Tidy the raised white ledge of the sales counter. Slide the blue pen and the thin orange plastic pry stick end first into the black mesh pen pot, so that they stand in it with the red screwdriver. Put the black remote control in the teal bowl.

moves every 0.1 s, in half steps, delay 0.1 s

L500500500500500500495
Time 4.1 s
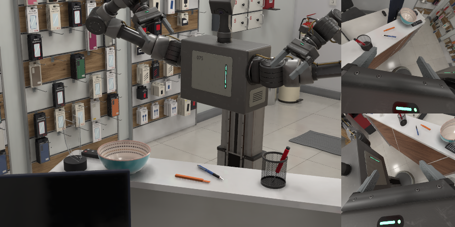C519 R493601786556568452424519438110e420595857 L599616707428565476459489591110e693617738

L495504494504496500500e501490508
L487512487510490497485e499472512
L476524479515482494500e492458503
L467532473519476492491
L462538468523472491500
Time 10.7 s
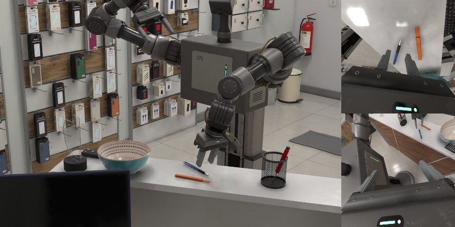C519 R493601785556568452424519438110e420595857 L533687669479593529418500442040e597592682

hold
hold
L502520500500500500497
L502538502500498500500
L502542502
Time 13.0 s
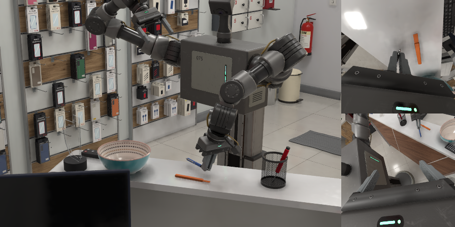C519 R493601785556568452424519438110e420595857 L535689666479595524417495445008e600592682

L546424465467520508500e567460523
L546432465468520505500e565468523
L546436465468520503500e559466528
L545440469468520503500
L546442475466520504500
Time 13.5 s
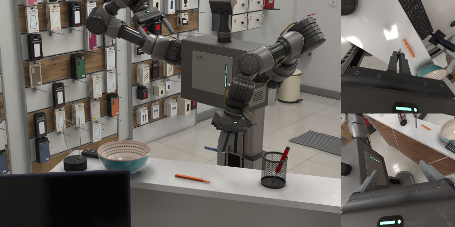C519 R493601785556568452424519438110e420595857 L547670657475597500409477465008e616580689

L546444479466520504500
L546448479468522501500
L546452479468522501500
L544454481468522501500
L543458485468520501500
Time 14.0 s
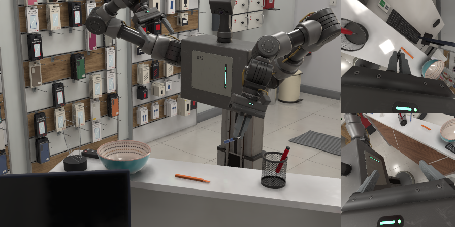C519 R493601786556568452424519438110e420595857 L557657651471593479406468488008e632575698

L541460487468520501500
L539462490466520500500
L535466492468520499500
L531470493468522499500
L529472493468522499500
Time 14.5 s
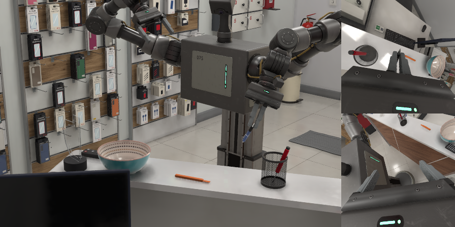C519 R493601786556568452424519438110e420595857 L569646648463583457407468519008e649577705

L530476495468522499500
L526478497468520499500
L522480500468522499500
L520482500468522498500
L518486500468520498500
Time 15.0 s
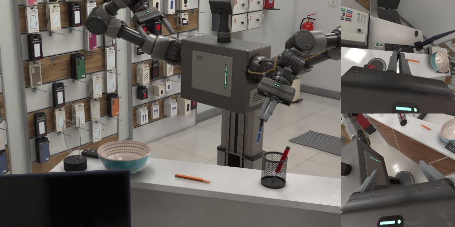C519 R493601785556568452424519438110e420595857 L576640647455570445412476542008e665588710

L514490500468520498500
L512498503470520497500
L509504505472518497500
L507516507478514498500
L505524506486510500500
